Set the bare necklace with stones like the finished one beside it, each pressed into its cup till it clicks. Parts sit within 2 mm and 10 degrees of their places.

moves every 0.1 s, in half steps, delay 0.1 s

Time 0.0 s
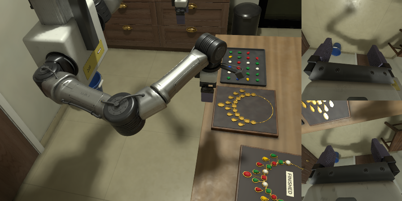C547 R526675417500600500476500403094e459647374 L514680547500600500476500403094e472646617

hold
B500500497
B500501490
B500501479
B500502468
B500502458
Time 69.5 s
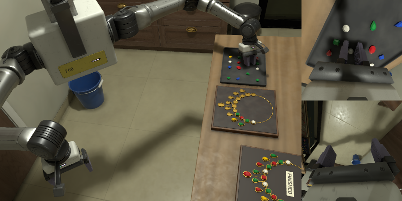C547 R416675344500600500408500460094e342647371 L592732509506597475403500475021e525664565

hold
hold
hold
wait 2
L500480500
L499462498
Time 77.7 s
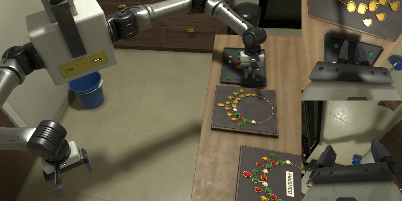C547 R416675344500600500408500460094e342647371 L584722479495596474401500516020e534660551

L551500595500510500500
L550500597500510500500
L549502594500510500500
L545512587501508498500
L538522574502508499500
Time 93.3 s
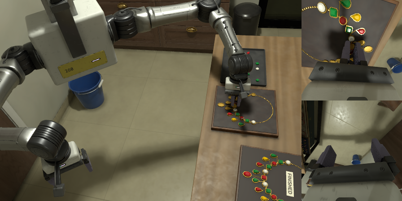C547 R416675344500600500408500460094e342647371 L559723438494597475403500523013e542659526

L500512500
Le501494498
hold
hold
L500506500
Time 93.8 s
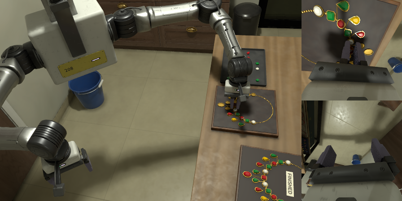C547 R416674344500600500408500460094e342647371 L558725437494597475403500524013e542658525

L499508502
L500510500
L500510500
hold
hold
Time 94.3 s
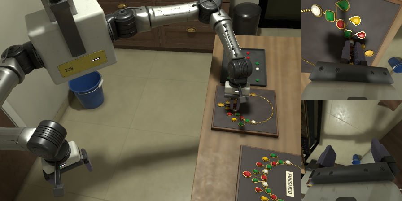C547 R416675344500600500408500460094e342647371 L558727437494597475403500524013e542659524

hold
L500510500
L501514498
L501516498
L501518498
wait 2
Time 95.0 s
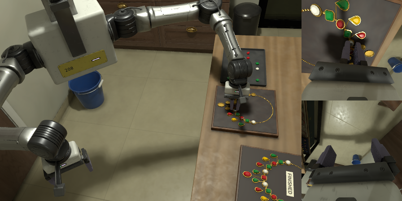C547 R417675344500600500408500460094e342647371 L558727437494597476403500524013e542659524

hold
L500508500
L500498500
hold
L500496500
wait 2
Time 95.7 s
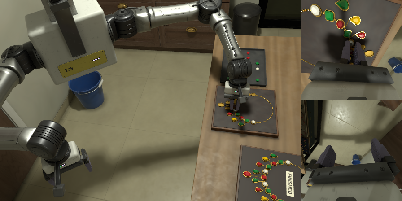C547 R416675344500600500408500460094e342647371 L558727437494597475403500524013e542659524

hold
L500498500500498500510
L500500500500498500507
hold
hold
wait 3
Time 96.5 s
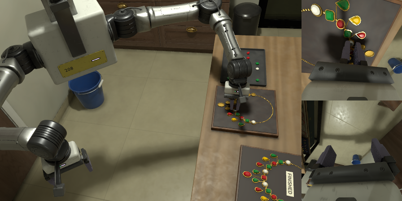C547 R416675344500600500408500460094e342647371 L558727437494597475403500524016e542659524

hold
hold
L502484501
L503472503500498500500
L510472516500486500500
L521484534500472500500
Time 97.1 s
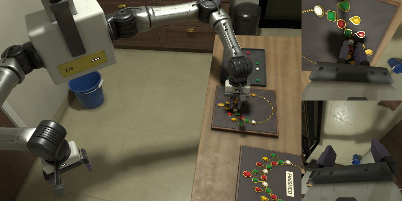C547 R416675344500600500408500460094e342647371 L558724437494597475403500523020e542658525

L534492554500464500500
L540494569500462500500
L544496576500462500500
L543498578500462500500
L545500579500462500500e480510559
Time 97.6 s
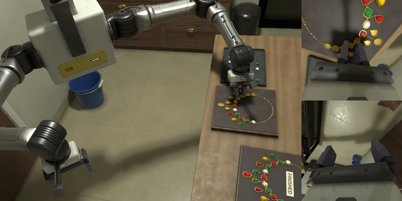C547 R416675344500600500408500460094e342647371 L567721451502597474400500493020e539658538

L545500579500462500500e477512554
L543500578500462500500e477510549
L543500578500462500500e478506546
L543502578500464500500e479508542
L543504578500464500500e480508538
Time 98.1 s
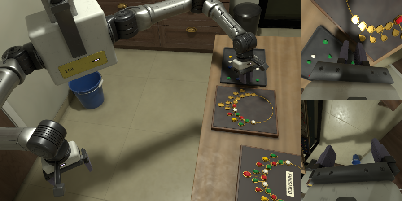C547 R416674344500600500408500460094e342647371 L578721471511597476408500460020e533660552

L541514573500462500500e482506532
L535524565500462500500
L527526548500464500500
L519524533500466500500
L511522518500478500500
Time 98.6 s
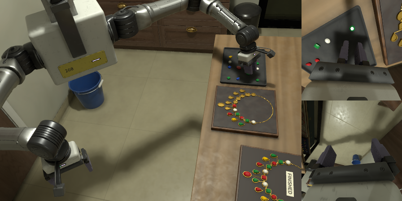C547 R416675344500600500408500460094e342647371 L588725489517597481426500432020e529662559

L504518507
L500512500
hold
hold
hold
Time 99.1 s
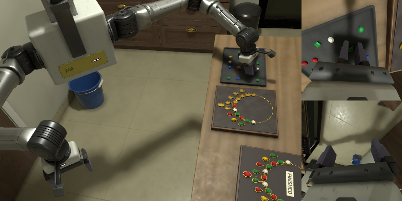C547 R416675344500600500408500460094e342647371 L589729491519597482433500425020e530662559

L498508499
L498514499
L498514499500502500500
L500508500
L500504500
hold
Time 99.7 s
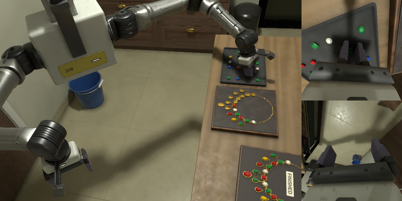C547 R416675344500600500408500460094e342647371 L589732491519597482433500426020e530662558

hold
L500500500500500500480
hold
hold
hold
hold
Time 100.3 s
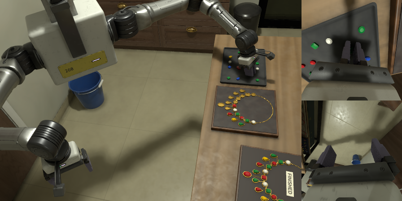C547 R416675344500600500408500460094e342647371 L589732491519597482433500426012e530662558

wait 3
L500482500
L499462498500498500500
L491454483500492500500
L481458467502486501500
L467466444502478501500
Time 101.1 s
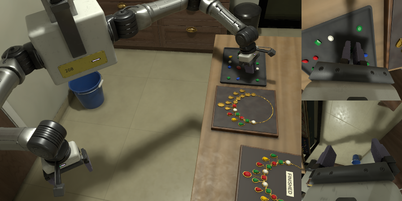C547 R416675344500600500408500460094e342647371 L588726490520596483434500425012e529661559

L456476430500472500500
L450488422500468500500
L450496422500468500500
L450500422500468500500
L452500425498468499500
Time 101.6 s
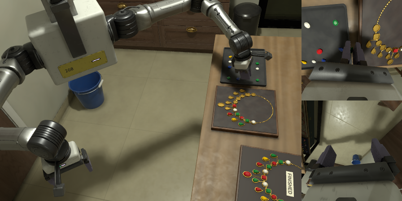C547 R416675344500600500408500460094e342647371 L578720473523597489455501411012e534660551

L450500424500468500500
L450500424499468502500
L450500422499468502500
Re500502500 L450502424500468500500e520490420
L454506432500470500500
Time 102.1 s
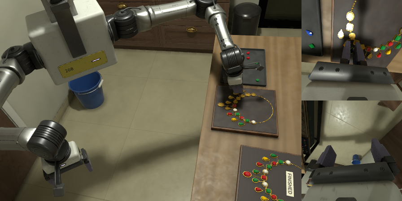C547 R416675344500600500408500460094e342647371 L565720453525597495482500402012e540659534

L460510440500474500500
L469514457500480500500
L480512471500486500500
L491514487
L497514495
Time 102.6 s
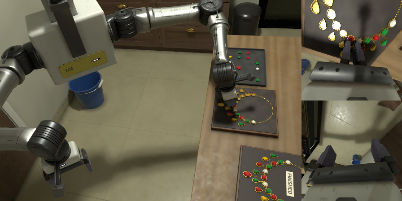C547 R416675344500600500408500460094e342648371 L555723439526597501503501400012e543658518

L500510500
hold
hold
hold
L499506502500498500500
L499510502500496500500
